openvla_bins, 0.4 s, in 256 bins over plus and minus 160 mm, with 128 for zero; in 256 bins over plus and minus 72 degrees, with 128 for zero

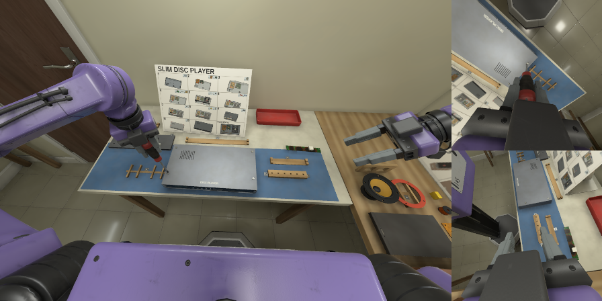R 344 1 401, -70 36 61, 7 -82 57, 55. L -228 -2 460, 1 56 83, -89 37 -25, 30. Base. Head 2 55. Camera 589, 0 -57 -82

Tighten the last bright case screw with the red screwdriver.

128 128 128 128 128 128 150 128 126 129 128 76 52 56 128 128 128 128 128
